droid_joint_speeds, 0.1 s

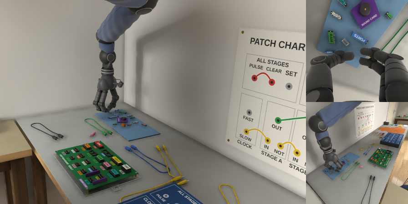R joints 83 20 -110 61 -67 5 -29, 930 -166 37, -1 1 -100, -95 31 1, 13, tips 0 -18 158, 15 17 160, -15 17 160. Torso joints 839. Camera -346 -635 507, 94 18 -30, 20 -98 4

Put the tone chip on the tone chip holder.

[-0.06, -0.23, -0.08, -0.53, 0.07, 0.19, -0.37, 0.92, 0.000, 0.000, 0.000, 0.000, 0.000, 0.000, 0.000, 0.000, 0.000, 0.000]
